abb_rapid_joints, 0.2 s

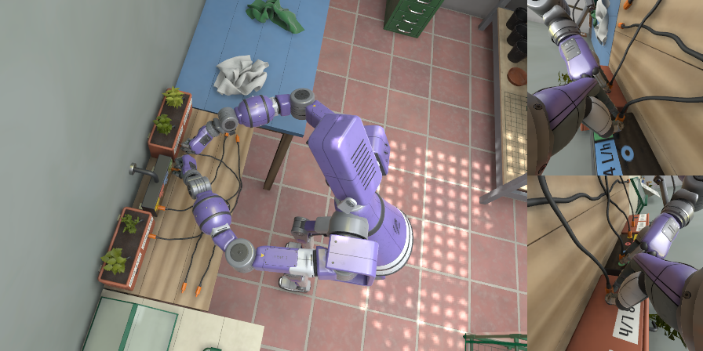R joints 86 46 -68 79 88 -24 -86, 686 -191 59, 78 -7 -63, 10 100 0, 1, tips 20 36 124, 16 59 126, 7 45 62, -10 43 56. L joints 102 11 -89 63 68 -25 -48, 686 -86 60, 70 -1 -72, 1 100 -1, 3, tips 15 -32 123, 17 -55 125, 6 -45 63, -10 -43 56. Torso joints 397. Base. Camera 417 487 1541, -4 -39 -92, -97 -21 13
T_ROB_R: MoveAbsJ [85.7,46.0,-68.0,78.6,88.2,-24.4,-86.5], vmax, fine, tool0;
T_ROB_R: g_MoveTo 0.9;
T_ROB_R: Set_thumb [20.4,35.8,123.7];
T_ROB_R: Set_index [16.4,58.5,126.1];
T_ROB_R: Set_middle [6.8,44.9,62.3];
T_ROB_R: Set_ring [-10.0,43.5,55.7];
T_ROB_L: MoveAbsJ [101.6,11.5,-89.4,62.6,67.9,-24.9,-47.9], vmax, fine, tool0;
T_ROB_L: g_MoveTo 3.2;
T_ROB_L: Set_thumb [15.4,-31.8,123.5];
T_ROB_L: Set_index [16.8,-55.1,125.5];
T_ROB_L: Set_middle [6.5,-44.9,62.7];
T_ROB_L: Set_ring [-10.0,-43.3,55.8];
Set_torso [396.9];
Set_base [0.0,0.0,0.0];

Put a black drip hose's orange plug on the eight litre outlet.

T_ROB_R: MoveAbsJ [86.7,46.2,-69.8,78.8,87.5,-23.2,-85.0], vmax, fine, tool0;
T_ROB_R: g_MoveTo 0.0;
T_ROB_R: Set_thumb [13.4,47.8,119.7];
T_ROB_R: Set_index [18.4,41.5,120.1];
T_ROB_R: Set_middle [6.6,44.4,63.1];
T_ROB_R: Set_ring [-10.0,43.1,55.7];
T_ROB_L: MoveAbsJ [101.7,11.2,-89.4,61.5,68.8,-24.7,-49.1], vmax, fine, tool0;
T_ROB_L: g_MoveTo 0.0;
T_ROB_L: Set_thumb [19.2,-58.9,112.4];
T_ROB_L: Set_index [21.2,-30.0,113.0];
T_ROB_L: Set_ring [-10.0,-42.9,55.8];
